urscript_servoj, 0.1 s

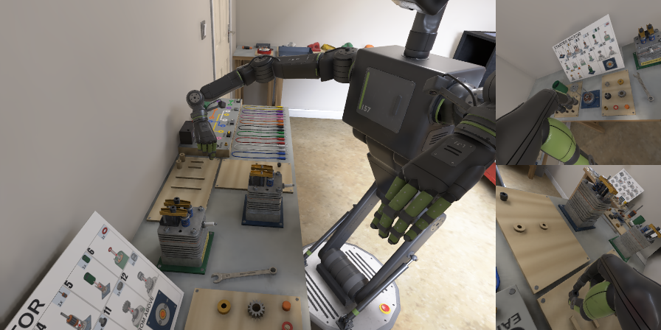R joints 74 55 -96 53 135 -75 -105, 492 -392 44, 1 3 -100, 1 100 3, 2, tips 15 35 124, 16 59 125, 7 45 63, -11 43 56, -22 42 51. L joints 54 71 -15 123 76 -102 37, 405 343 339, 0 0 -100, -100 0 0, 96, tips 15 12 123, 21 -106 124, 4 -106 125, -13 -107 122, -28 -104 102. Torso joints 445. Base. Camera 780 530 652, -36 -74 -56, -90 43 2
servoj([1.2909, 0.9637, -1.6690, 0.9165, 2.3487, -1.3138, -1.8360]) # right
rq_move(250) # right
set_thumb([0.015, 0.035, 0.124]) # right
set_index([0.016, 0.059, 0.125]) # right
set_middle([0.007, 0.045, 0.063]) # right
set_ring([-0.011, 0.043, 0.056]) # right
set_little([-0.022, 0.042, 0.051]) # right
servoj([0.9412, 1.2346, -0.2673, 2.1519, 1.3230, -1.7808, 0.6506]) # left
rq_move(0) # left
set_thumb([0.015, 0.012, 0.123]) # left
set_index([0.021, -0.106, 0.124]) # left
set_middle([0.004, -0.106, 0.125]) # left
set_ring([-0.013, -0.107, 0.122]) # left
set_little([-0.028, -0.104, 0.102]) # left
set_torso([0.445])
set_base([0.000, 0.000, 0.0000])

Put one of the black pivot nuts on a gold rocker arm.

servoj([1.3108, 0.9804, -1.6652, 0.9545, 2.3360, -1.3189, -1.8081]) # right
rq_move(255) # right
set_thumb([0.016, 0.045, 0.121]) # right
set_index([0.016, 0.051, 0.123]) # right
set_ring([-0.011, 0.043, 0.055]) # right
set_little([-0.021, 0.041, 0.051]) # right
servoj([0.9403, 1.2354, -0.2662, 2.1527, 1.3237, -1.7805, 0.6508]) # left
set_base([0.000, 0.000, 0.0001])
